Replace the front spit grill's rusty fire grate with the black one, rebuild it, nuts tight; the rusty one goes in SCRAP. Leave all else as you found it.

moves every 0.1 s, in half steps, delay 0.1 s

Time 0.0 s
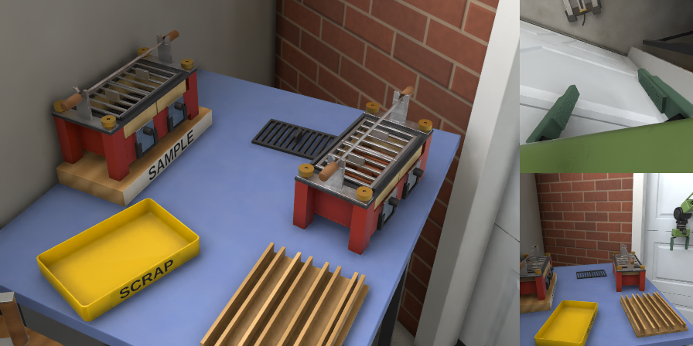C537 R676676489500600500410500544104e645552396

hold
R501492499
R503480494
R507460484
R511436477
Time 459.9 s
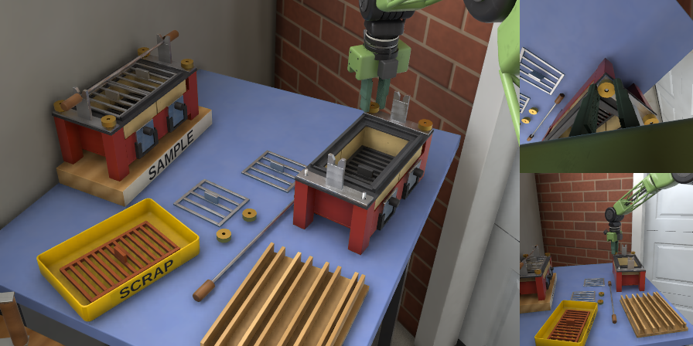C537 R560673527500600500593500536026e577560424

hold
hold
hold
R500488500
R499476499500496500500
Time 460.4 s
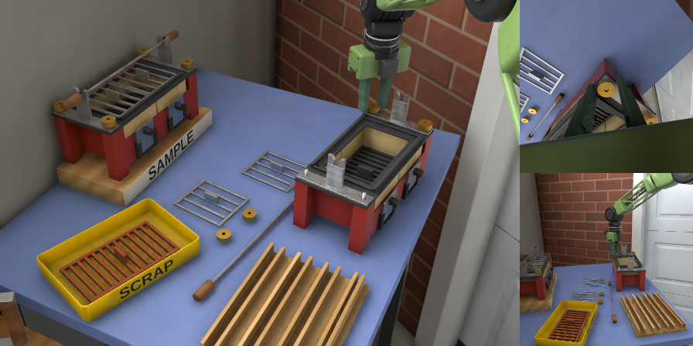C537 R560672527500600500593500537034e577560424

R491468492500478500500
R481470485500458500500
R467480474500442500500
R455490463500430500500
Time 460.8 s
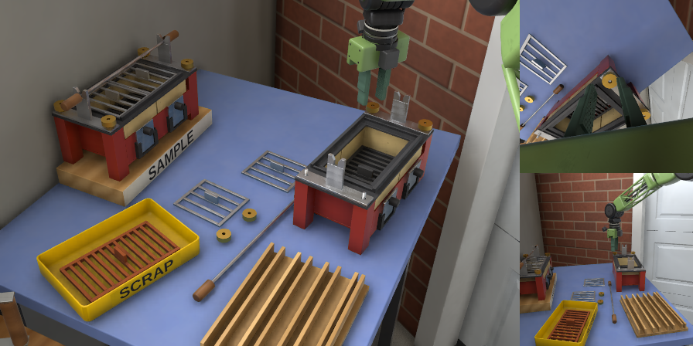C537 R558666525500600500585500552034e576556421

R448496459500426500500
R449498458500428500500
R448502459500428500500
R449498458500426500500
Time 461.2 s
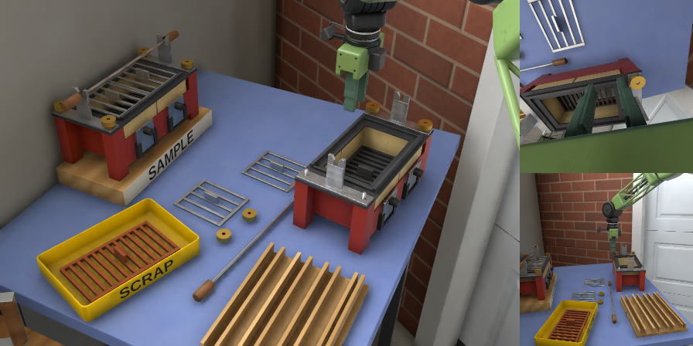C537 R548665517500600500546500589034e570551415

R448500456497426500500
R446500458497426500503
R448500459500426500500
R449498458500428500500
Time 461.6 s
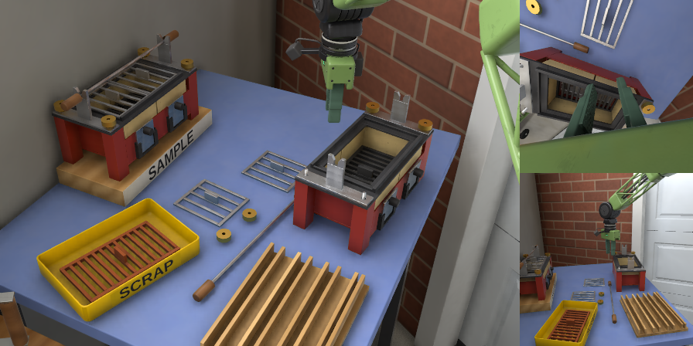C537 R538665508500600500498500600034e564546410

R449500458500428500500
R446502458499426501500
R449500458499426501500
R449504458500428500500
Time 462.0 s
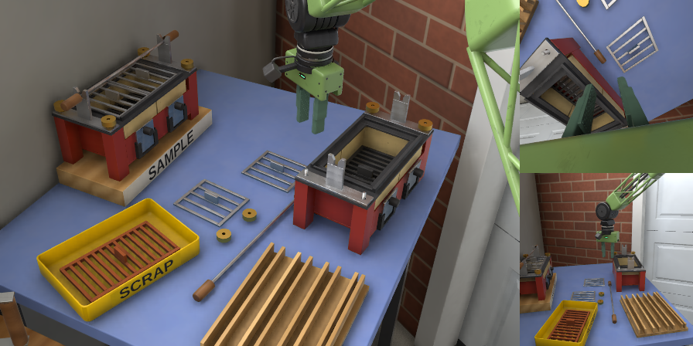C537 R525665498500600500439500579037e557542404

R452512460500428500500
R452522463500426500500
R459536467499426501500
R464544468499426501500
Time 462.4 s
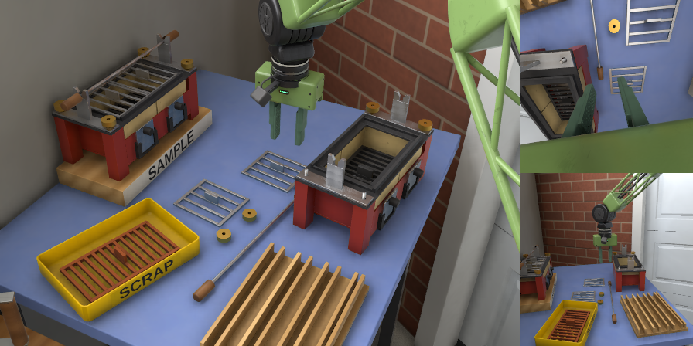C537 R515667490500600500409500541037e551541400

R468550473500428500500
R467552474500428500500
R467552474500426500500
R468550473500428500500
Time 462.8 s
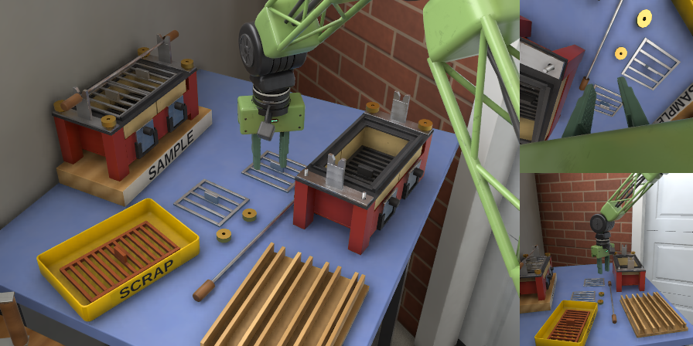C537 R506678482500600500402500479037e545544400

R470546474500432500500
R474544478500440500500
R481532485500456500500
R487516490500472500500
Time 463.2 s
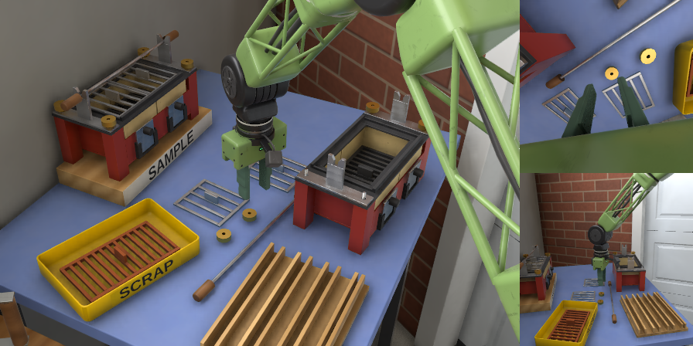C537 R500688477500600500422500437037e539548401

R494506495
hold
R500502500500500500500
hold
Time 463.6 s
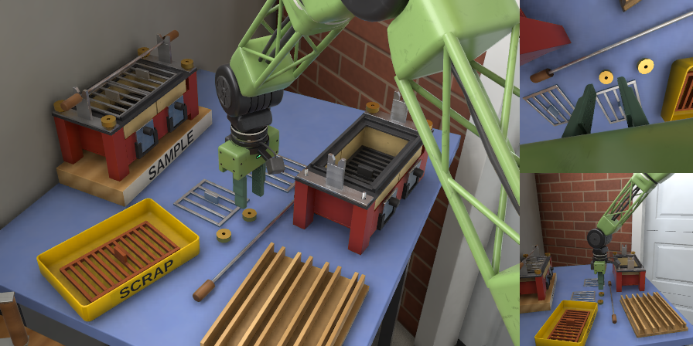C537 R498691476500600500435500424037e537549401

R500500500
hold
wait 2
R500512500
R500524503
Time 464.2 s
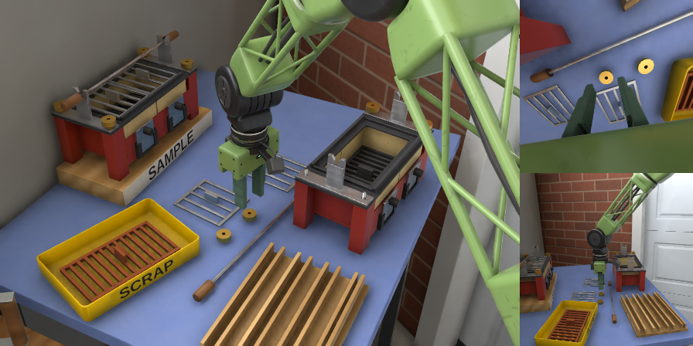C537 R498692476500600500435500424037e537549402

R500540503
R500546500
R500540500
R500526500
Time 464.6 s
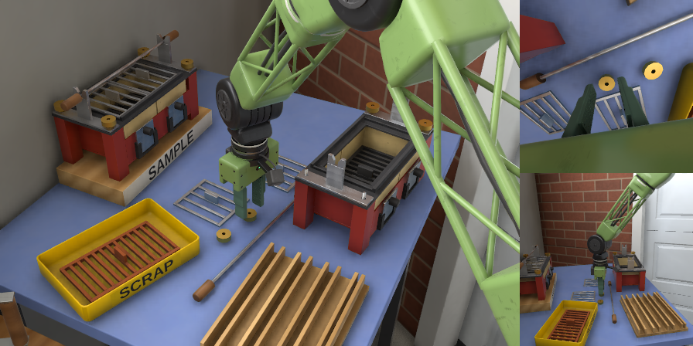C537 R498699476500600500435500424037e536553405

R500512500
hold
hold
R500500500499500501463
